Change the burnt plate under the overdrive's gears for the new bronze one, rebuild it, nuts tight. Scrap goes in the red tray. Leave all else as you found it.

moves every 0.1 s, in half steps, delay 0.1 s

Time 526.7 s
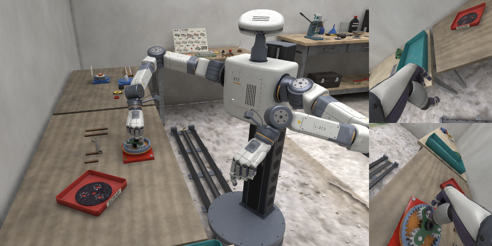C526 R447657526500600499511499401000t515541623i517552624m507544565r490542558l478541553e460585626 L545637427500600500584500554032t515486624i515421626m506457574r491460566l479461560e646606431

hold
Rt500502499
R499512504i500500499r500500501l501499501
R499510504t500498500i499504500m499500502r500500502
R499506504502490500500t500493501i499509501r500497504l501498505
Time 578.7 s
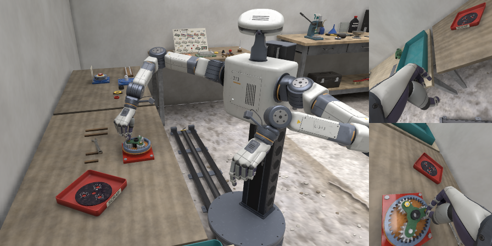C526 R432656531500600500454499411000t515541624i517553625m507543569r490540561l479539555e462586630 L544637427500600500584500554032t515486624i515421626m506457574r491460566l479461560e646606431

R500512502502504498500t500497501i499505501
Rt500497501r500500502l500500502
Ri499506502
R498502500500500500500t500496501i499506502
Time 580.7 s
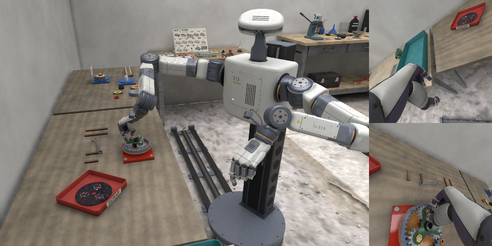C526 R432658532500600500409500542001t510535624i516558626m507543574r490540566l479539559e453588604 L544637427500600500584500554032t515486624i515421626m506457574r491460566l479461560e646606431

R501506496502626500500t510507499e501480401
R499506496502626500500t510506499e506474404
R497504495502624500500t511506499i501494498e509478422
R496504497500624500500t512506499
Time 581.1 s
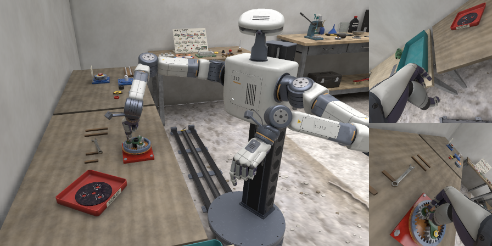C526 R433658531500600500471500596000t511536624i516557626m507543574r490540566l479539559e453585585 L545637427500600500584500554032t515486624i515421626m506457574r491460566l479461560e646606431

R494504497500624500500
R494504499500624500500t509508498
R494506501500626500500t508509498i501492498
R494506501500624500500t507510497e496522522
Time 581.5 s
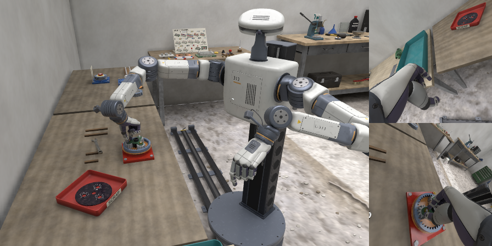C526 R433658530500600500551500586001t516535625i516558626m507543574r490540566l479539559e454588577 L545637427500600500584500554032t515486624i515421626m506457574r491460566l479461560e646605431

R493506503500624500500
R495506505500624500500t506511497i501492497
R495508505500626500500t505512497
R497508508500626500500t505512496
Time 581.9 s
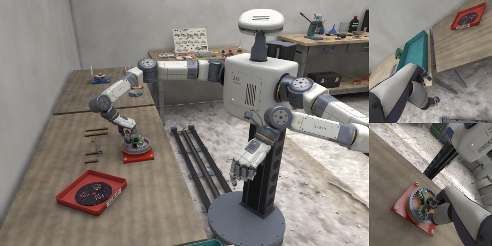C526 R433658530500600500598500520001t517534625i516557626m507543574r490540566l479539559e453591583 L544637427500600500584500554032t515486624i515421626m506457574r491460566l479461560e646606431

R497506508500626500500t505513496i501492497
R499506508498624500500t505514496
R499506506498624500500
R501506506498622500500t506515495
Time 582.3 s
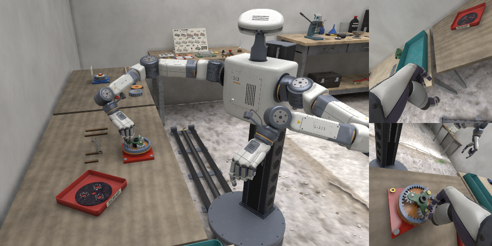C526 R432658530499600500580501440000t515535625i516557625m507543574r490540566l479539559e453592604 L544637427500600500584500554032t515486624i515421626m506457574r491460566l479461560e646606431

R503506507498614500500
R503508507500604500500t506515495i501491497
R505508505500588498500
R506508503498570498500i502489497e516484535
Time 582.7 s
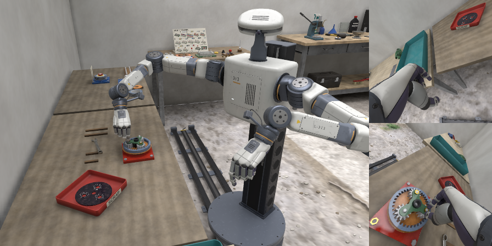C526 R431658531499600501518501402000t515537625i516559626m507543574r490540566l479539559e458590623 L544637427500600500584500554032t515486624i515421626m506457574r491460566l479461560e646606431

R508504501498540500500
R508504499500516500500t506514495i502487496
hold
Ri502486496
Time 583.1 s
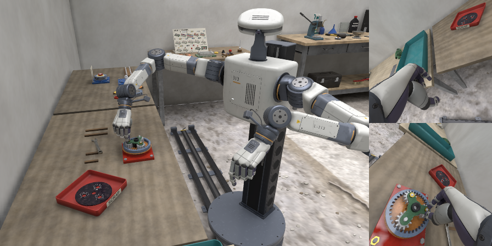C526 R431658531500600500493500400000t515537624i516559626m507543574r490540566l479539559e461588628 L544637427500600500584500554032t515486624i515421626m506457574r491460566l479461560e646605431

hold
R506502499t506507496i501494496
R506500499t506506496
R506496499500486500500t506505497i501495496
R507490497500464500500t505504498i501495497
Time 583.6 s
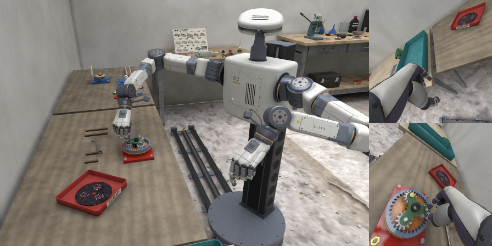C526 R431658531500600501494501400000t516536623i516559625m507543574r490540566l479539559e461588628 L544637427500600500584500554032t515486624i515421626m506457574r491460566l479461560e646605431

R507488497500436500500t504503499i501496497
R504492499500408498500t501501499e477526447
R500494498498390498500t497494502i499504501e472526426
R498498498498380498500t495492502i498507503
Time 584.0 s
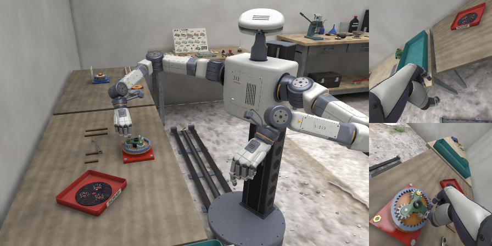C526 R432656531500600501540501409000t520539622i517555622m507543574r490540566l479539559e458590623 L544637427500600500584500554032t515486624i515421626m506457574r491460566l479461560e646605431

R500496498500376500500t496493502i499506503
R502498498500376500500i499504502
R502498498500376500500e486494378
R498500500502376500500
